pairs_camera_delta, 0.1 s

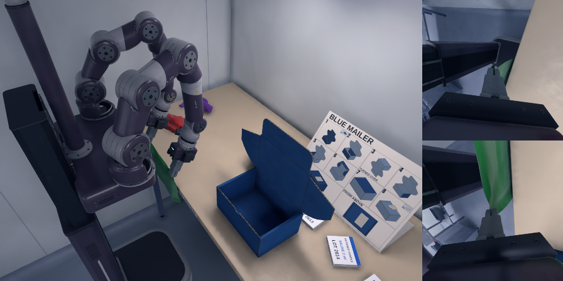R -145 122 1164, -40 84 37, 74 7 67, 2. L -269 -6 1315, -41 83 37, 75 8 66, 2. Base. Camera 951, -3 -75 -66

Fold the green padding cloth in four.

R: position x=+2 y=+6 z=+6 grip=+1 | L: position x=+2 y=+6 z=+7 rotation rx=+0.0 ry=+0.0 rz=+0.0 grip=+1 | base forward=+0 left=+0 turn_left=+0.0
